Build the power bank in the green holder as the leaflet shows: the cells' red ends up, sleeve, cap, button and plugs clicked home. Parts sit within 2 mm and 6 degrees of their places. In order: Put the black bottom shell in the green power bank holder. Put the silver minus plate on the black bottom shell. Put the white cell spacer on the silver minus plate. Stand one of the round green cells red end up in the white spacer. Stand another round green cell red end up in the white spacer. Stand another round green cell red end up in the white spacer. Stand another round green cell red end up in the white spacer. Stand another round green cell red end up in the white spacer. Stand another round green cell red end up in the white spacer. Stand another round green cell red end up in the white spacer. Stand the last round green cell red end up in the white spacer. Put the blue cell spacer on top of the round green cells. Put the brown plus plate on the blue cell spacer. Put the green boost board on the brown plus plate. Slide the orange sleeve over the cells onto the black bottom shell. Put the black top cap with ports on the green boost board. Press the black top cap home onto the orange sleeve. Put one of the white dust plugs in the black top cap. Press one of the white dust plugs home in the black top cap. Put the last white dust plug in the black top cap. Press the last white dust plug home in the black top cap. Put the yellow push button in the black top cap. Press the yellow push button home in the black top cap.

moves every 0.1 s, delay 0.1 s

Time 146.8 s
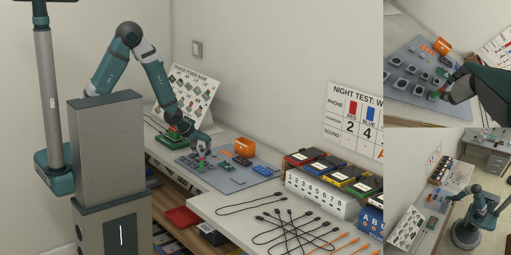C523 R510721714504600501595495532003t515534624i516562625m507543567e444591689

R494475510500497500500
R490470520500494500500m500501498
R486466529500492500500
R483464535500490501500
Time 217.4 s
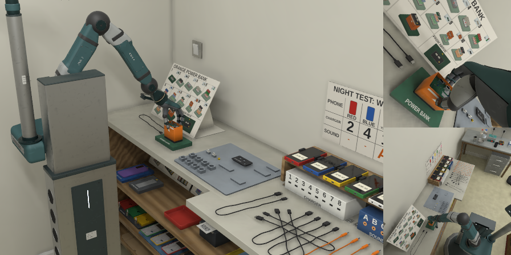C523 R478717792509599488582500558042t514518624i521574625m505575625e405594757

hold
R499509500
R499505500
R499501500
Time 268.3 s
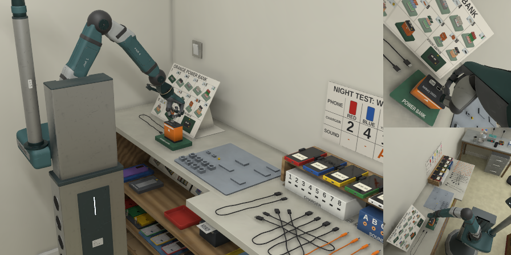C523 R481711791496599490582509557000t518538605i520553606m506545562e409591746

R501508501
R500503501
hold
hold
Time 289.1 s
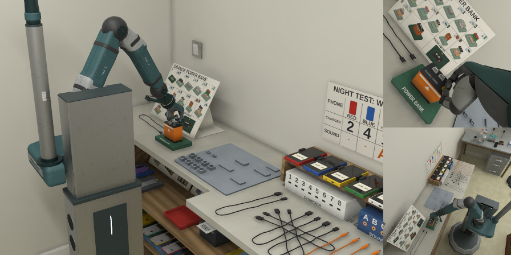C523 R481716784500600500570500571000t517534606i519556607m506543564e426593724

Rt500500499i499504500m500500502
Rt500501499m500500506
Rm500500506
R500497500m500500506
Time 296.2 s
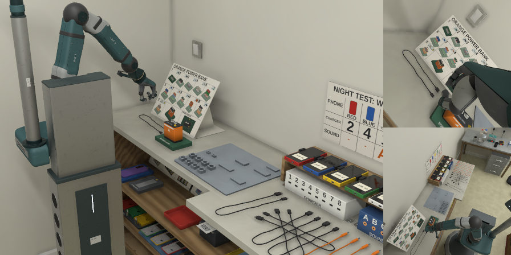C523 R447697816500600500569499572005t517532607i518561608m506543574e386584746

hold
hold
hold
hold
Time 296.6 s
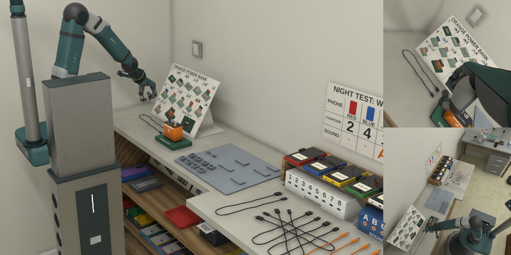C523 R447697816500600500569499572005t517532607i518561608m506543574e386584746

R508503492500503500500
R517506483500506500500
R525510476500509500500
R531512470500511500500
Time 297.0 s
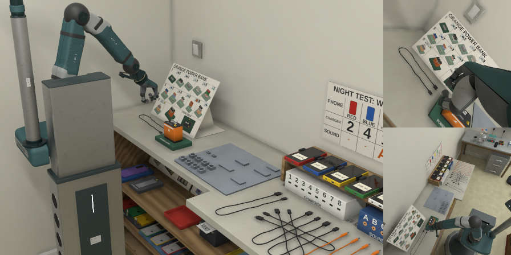C523 R451698812500600500572500569005t517532607i518561608m506543574e387584746

R533512467500511500500
R534512466500511500500
R535512466500511500500
R535512465500511500500
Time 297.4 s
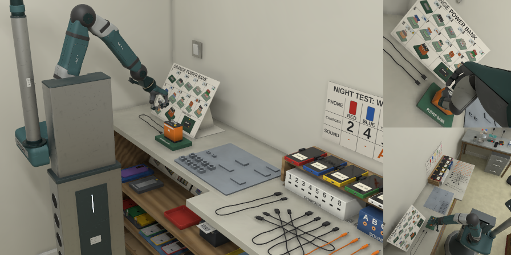C523 R464703800500600501583500556005t517532607i518561608m506543574e394586746

R534512465500511500500
R532512467500510499500
R524514474500507499500
R515515483499504499500
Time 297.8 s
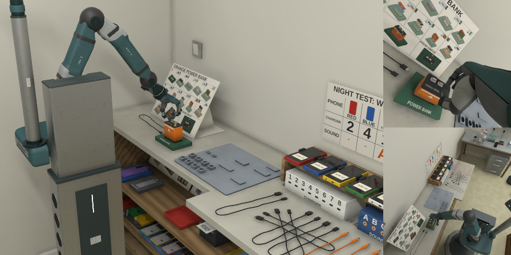C523 R477709786500600501591500542005t517532607i518561608m506543574e402588746

R507510491
hold
R501500498500500500500
hold
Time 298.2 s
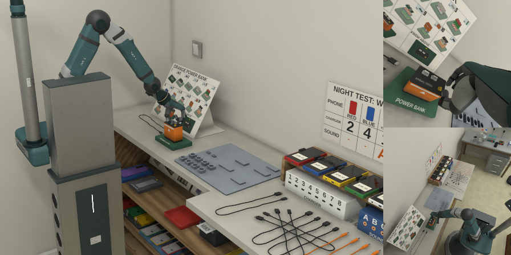C523 R481713782500600500592500539005t517532607i518561608m506543574e407590746

R500501500
R499504503
R498507505500499500500
R499507505
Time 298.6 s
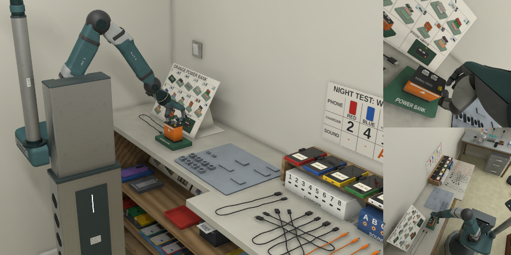C523 R481714782500600500592500539005t517532607i518561608m506543574e408591746

R500507502500499500500
hold
hold
hold
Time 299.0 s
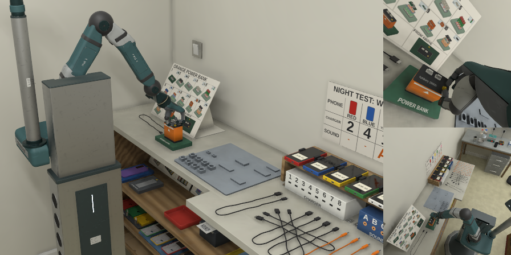C523 R481717783500600500592500540005t517532607i518561608m506543574e410592748

Rt500505500i500495500
hold
Ri500495500
Ri501495500
Rt500501500i501495500
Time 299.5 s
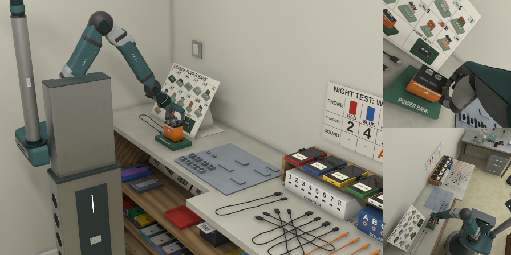C523 R481716783500600500592500540000t517536607i518557608m506543574e410592748

Rt500497499i500499499
Rt500500498i500497497m500500498
Rm500500497
Rt501503499i501496498m500500497
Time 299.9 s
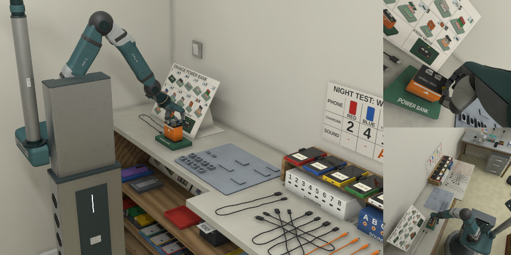C523 R481716783500600500592500540000t517535606i519555608m506543574e409592748

Rm500500497
Rm500500497
Rm500500497
Rm500500497
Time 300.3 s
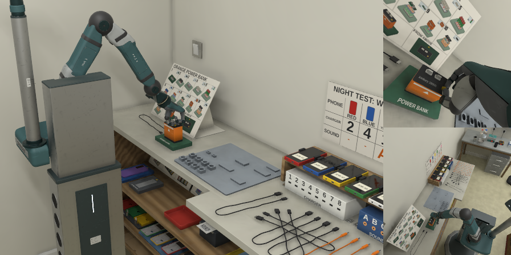C523 R481716783500600500592500540000t518535606i519555608m507544570e410592748

Rm500500497
R500499500
R500498500m500501498
R500495500
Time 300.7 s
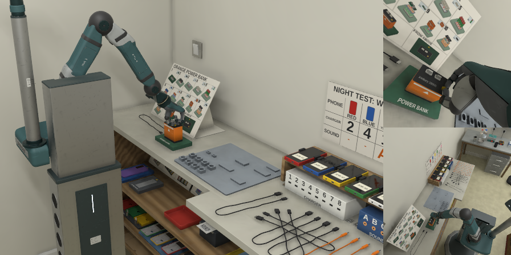C523 R481716783500600500592500540000t518535606i519554608m507544566e409592748

R500494500
R500496500t500503498i500497499m500500499
R500498500t500502499i500498500m500500501
hold
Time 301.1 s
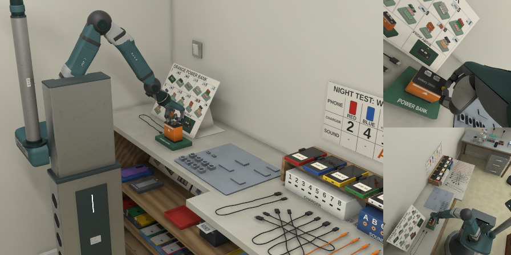C523 R481714784500600500591500540000t518535606i519554608m507545565e408591747

Ri500498499m500499502
Rt500503499
R504500502
R507500504
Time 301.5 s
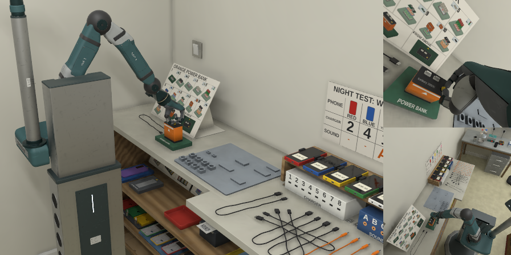C523 R481714784500600500591500540000t518535606i519554608m507544567e408591747

R509501504
R508501503
R506502502
R503503502
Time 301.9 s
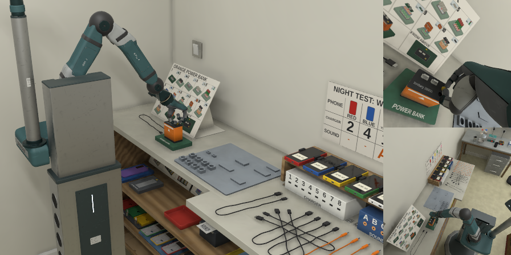C523 R485714785500600500591500540000t518535606i519555609m507543567e410592748

hold
Ri501497498m500500501
hold
hold
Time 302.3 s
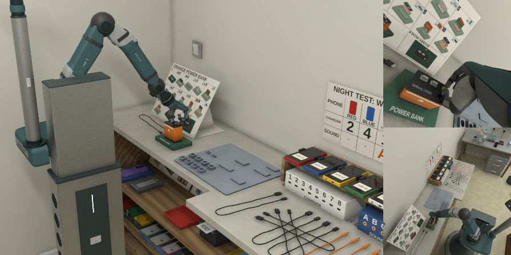C523 R485715786500600500591500540000t518535606i519554608m507543567e411593748

Rt500502499i500498499
Rt500501500i499500500m500500499
Rt500498500i499502500
Rt500495501i499505500
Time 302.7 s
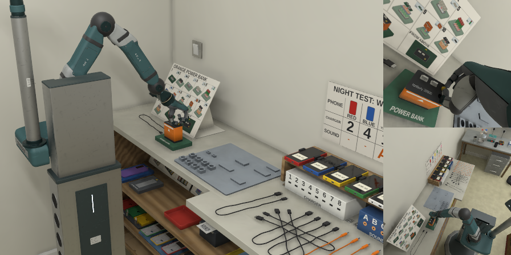C523 R485715786500600500591500540000t518535607i519554608m507543567e411593748

Rt500495500i499507500m500500501
Rt500499500m500499503
Rm500500506
hold
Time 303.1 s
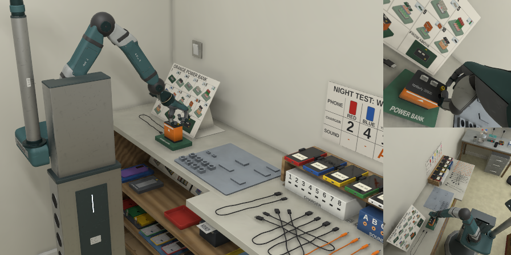C523 R485715786500600500591500540006t518531607i518560608m507543567e411593748

Rm500501504
hold
hold
R499500501
R499501502
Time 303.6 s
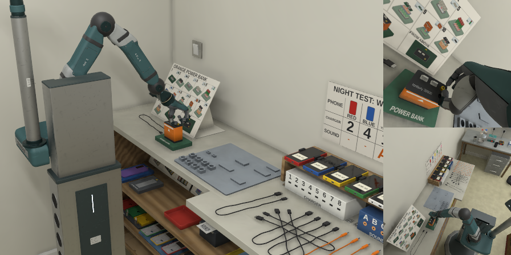C523 R485715786500600500591500540005t518532607i518562608m507544574e411593748

R498501502500499500500
R498501502
hold
hold
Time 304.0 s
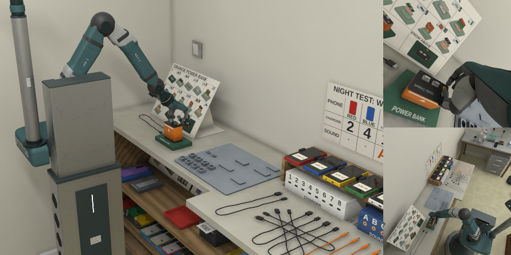C523 R485716786500600500591500541005t518532607i518562608m507544574e411593749

hold
Rt500505500i501494500
hold
Ri501494500
Ri501494499
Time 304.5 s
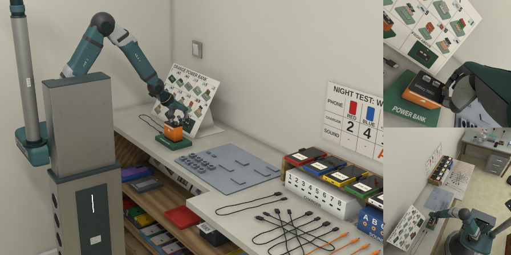C523 R485716786500600500591500541000t518536607i519557609m507544574e411593749

Rt500497499i500498499
Rt500500498i500497498m500500499
Ri500498498m500500497
Rt501503498i501496498
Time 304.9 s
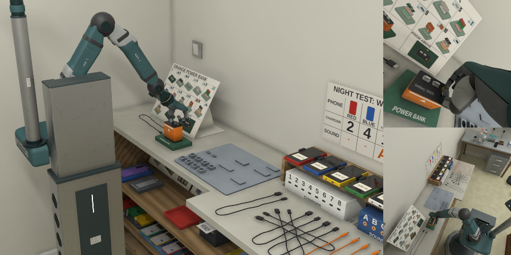C523 R485716787500600500591500541000t517535606i519554608m507544573e411593749

Rm500500497
Rm500500497
Rm500500497
Rm500500497
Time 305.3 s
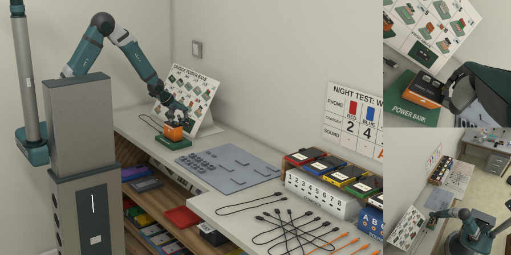C523 R485716786500600500591500541000t518535606i519554608m507544569e411593749

Rm500500497
R500499500
R499497499t499504499m500501498
R497497497
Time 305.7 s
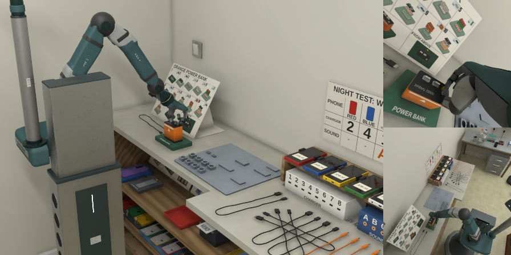C523 R485715786500600500591500541000t518535606i519554608m507544566e411593749

R494498494
R493500494
R494501494500501500500
R496501495
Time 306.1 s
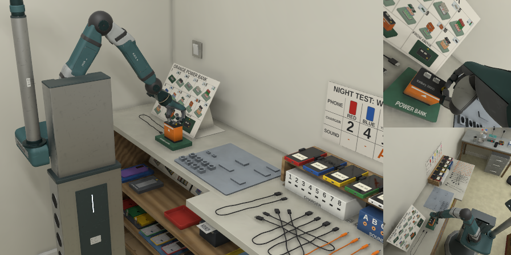C523 R482715784500600500591500541000t517535607i519554608m507545565e409592748

hold
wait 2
R500500501500499500500
R500500501499498499500
R500500500499498498500
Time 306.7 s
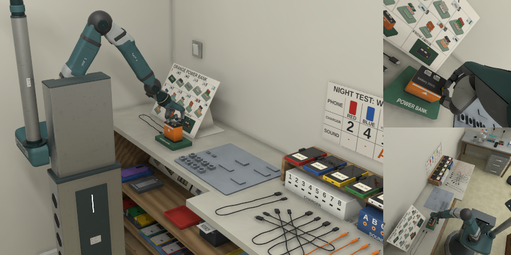C523 R481715783500600500591500541000t517535607i519554608m507545565e409591747

R499500500499498498500
hold
R499500501500498499500
R500500501499498498500
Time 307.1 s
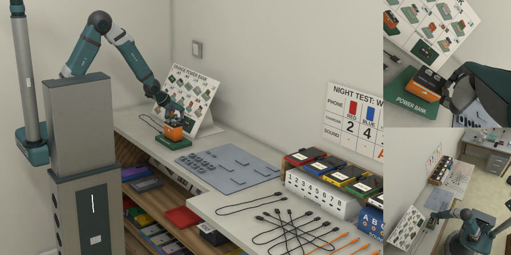C523 R481715783502600499590498543000t517535607i519554608m507545565e408591747

R500500501499498498500
hold
R499500500499498499500
R500500500499498498500
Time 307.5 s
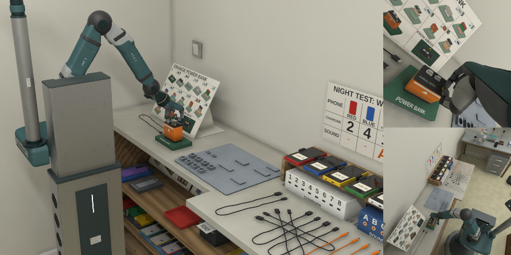C523 R481715784505600498589497546000t517535607i519554608m507545565e408591747

R500500501500498498500
R500500501500498498500
R500500500499498498500t501504498
R500500500
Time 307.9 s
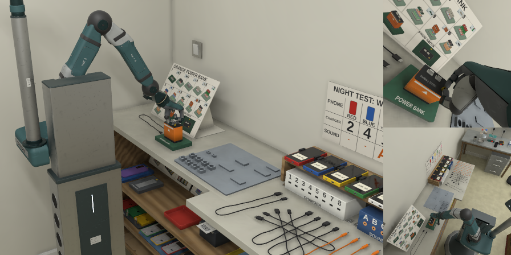C523 R481715784508600497587495548000t517535607i519554608m507545565e408591748

R499500501499499499500
hold
R500500500
R500500500500500500500
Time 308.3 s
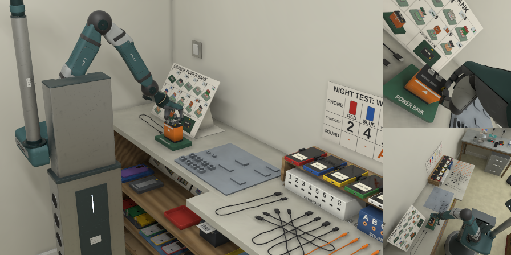C523 R481715784509599496586494550000t517535607i519554608m507545565e408591748

R500500500
hold
hold
R501500499
hold
R500500500
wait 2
R500501500
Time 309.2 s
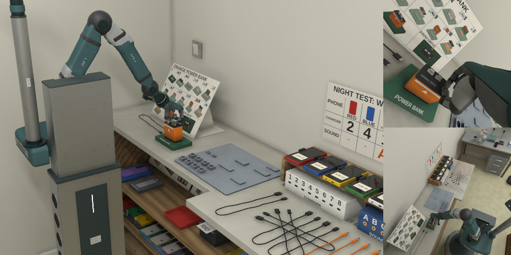C523 R481715784509599496586494550000t517535607i519554608m507545565e408591748

hold
R500502500
R500502500
hold
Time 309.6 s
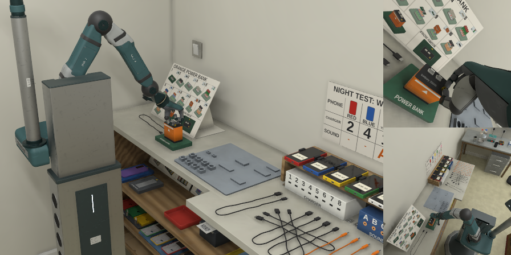C523 R482716784509599496586494550000t517535606i519554608m507545565e409592748

hold
hold
R499501499
hold
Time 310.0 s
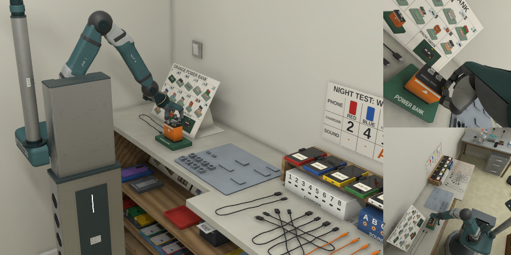C523 R482716784509599496586494550000t517535606i519554608m507545565e409592748

hold
hold
hold
R499500500
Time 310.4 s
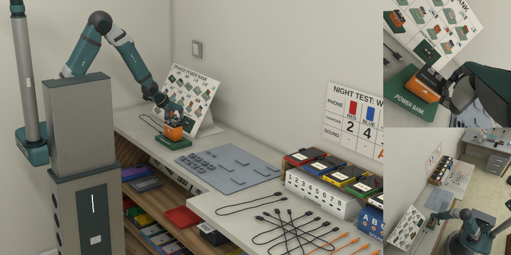C523 R481716784509599496586494550000t517535606i519554608m507545565e409592748

R499499500
R499498500
hold
hold
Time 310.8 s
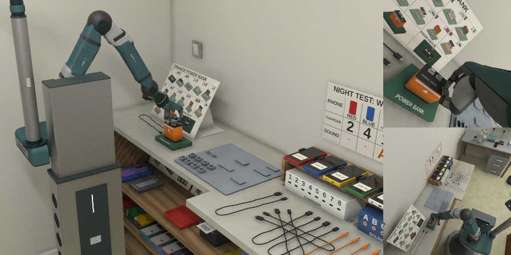C523 R481715784509600496586494550000t517535606i519554608m507545565e408591748

R501500500
hold
Rt502504498i500497499
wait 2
R500501500
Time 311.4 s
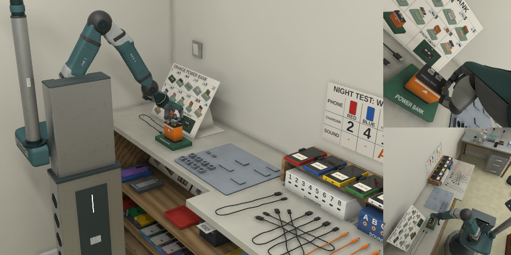C523 R481715784509599496586494550000t519535606i519554608m507545565e408591748

Ri501496498
R500501500
hold
hold
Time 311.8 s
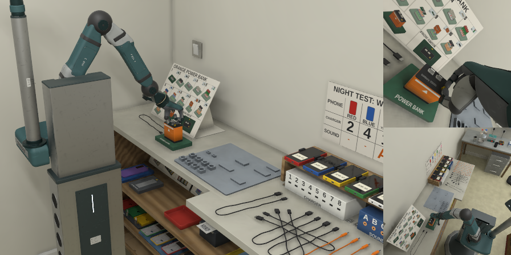C523 R481715784509599496586494550000t519535606i519554609m507545565e409592748

R500499500
R500498500
R500498500499500501500
hold
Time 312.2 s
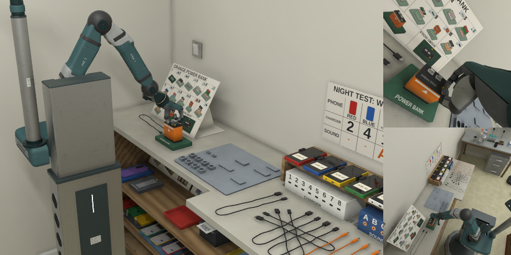C523 R481715784509600496586494550000t519535606i519554609m507545565e408591748

R501500500499499501500
R501500500499499501500
R500500500499500502500
R500500500499500502500
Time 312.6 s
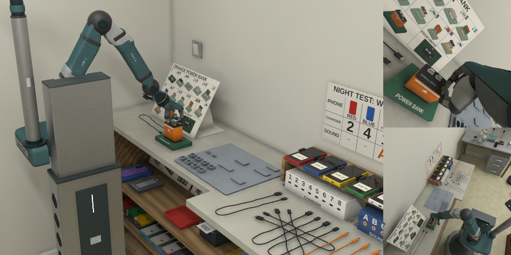C523 R481715784507600494586496551000t519535606i519554609m507545565e408591748

R500500500499500502500
hold
R500500500499499501500
R500500500499499502500
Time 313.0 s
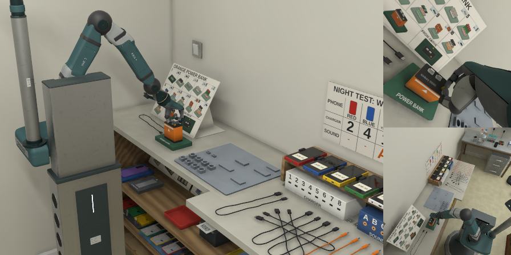C523 R481715784505600493586499551000t519535606i519554609m507545565e408591748

R501500500499500502500
R501500500499500502500
hold
R500499500499499501500t499504498i500495497
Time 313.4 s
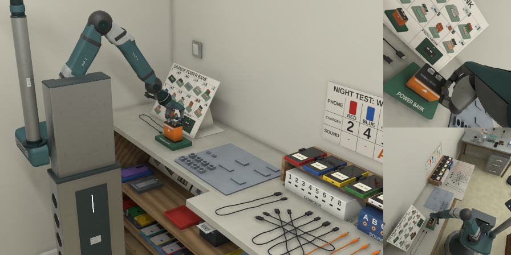C523 R481715784502600492586502552000t519535606i519554609m507545565e409592748

R500500500499499502500
R500500500499499502500
hold
R500500500499500501500
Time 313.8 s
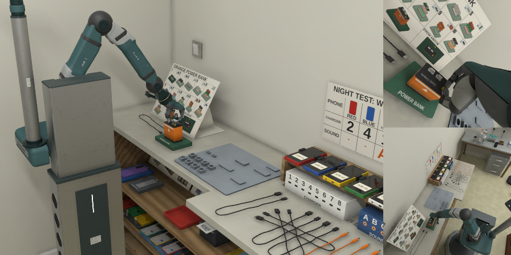C523 R481715784500599490585505552000t518535606i519554609m507545565e409592748

R500500500499500502500
R500500500499499502500
R500500500499499502500
hold
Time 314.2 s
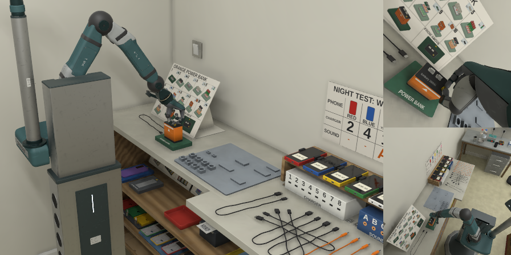C523 R481715784498599488585508553000t518535606i519554609m507545565e409592748

R500499500499500501500
R500500500499500502500
R500500500499500502500
R500500500499499501500
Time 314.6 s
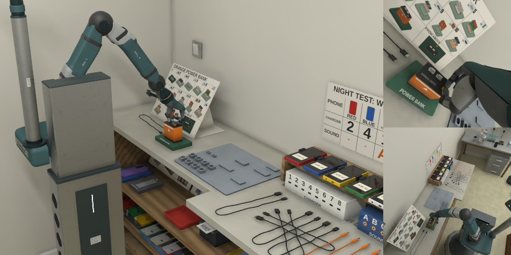C523 R481715784496599487584511553000t518535606i519554609m507545565e409592748

hold
hold
R501501501
hold
